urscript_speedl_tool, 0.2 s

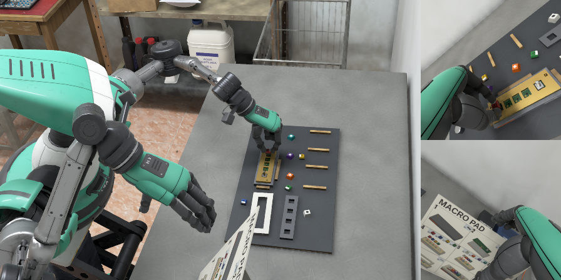R -126 691 630, 0 100 0, 97 0 -24, 96, tips 15 -12 123, 21 106 124, 4 106 125, -13 107 122, -28 104 102. L 60 1026 1147, 0 100 -1, -98 0 19, 2, tips 16 -35 125, 16 -60 125, 6 -44 65, -10 -42 58, -22 -41 53. Base. Camera 1077, -6 65 76, 100 10 0

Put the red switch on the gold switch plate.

speedl(in_tool([0.000, 0.000, 0.000, 0.00, 0.00, 0.00]), a=5) # right
rq_move(0) # right
set_thumb([0.000, 0.000, 0.000]) # right
set_index([0.000, 0.000, 0.000]) # right
set_middle([0.000, 0.000, 0.000]) # right
set_ring([0.000, 0.000, 0.000]) # right
set_little([0.000, 0.000, 0.000]) # right
speedl(in_tool([-0.002, -0.001, 0.010, -0.01, -0.03, -0.01]), a=5) # left
rq_move(255) # left
set_thumb([0.000, 0.000, 0.000]) # left
set_index([0.000, 0.000, 0.000]) # left
set_middle([0.000, 0.000, 0.000]) # left
set_ring([0.000, 0.000, 0.000]) # left
set_little([0.000, 0.000, 0.000]) # left
set_base([0.000, 0.000, 0.00])
